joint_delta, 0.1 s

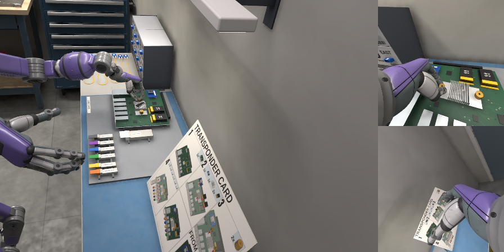R joints 38 75 41 139 -115 95 -42, 420 -356 414, 86 43 -26, 35 -89 -30, 96, tips 15 -12 123, 21 106 124, 4 106 125, -13 107 122. L joints 66 42 -28 84 38 -63 58, 657 295 51, 23 -39 -89, -86 -51 0, 0, tips 18 -39 121, 16 -61 123, 7 -44 66, -10 -42 58. Torso joints 439. Base. Camera 487 -845 815, 28 74 -61, 96 -27 11

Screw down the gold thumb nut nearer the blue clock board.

R499501497499499498501500 L527508496435627538325500t507454464i513550462m500500498r500500499 B500500500
